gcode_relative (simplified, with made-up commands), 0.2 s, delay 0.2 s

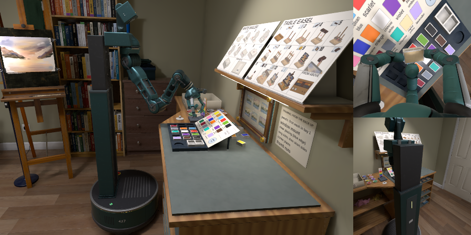R 466 -296 957, 12 -34 -93, -98 -21 -5, 39, tips 0 -27 144, 30 17 154, 19 -11 99. Base. Camera 195 -1528 1361, 12 94 -32, 99 -12 3

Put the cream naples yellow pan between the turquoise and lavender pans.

G91 G1 X-36.1 Y-18.2 Z-20.6 A4.4 B2.8 C-14.1 S24.0
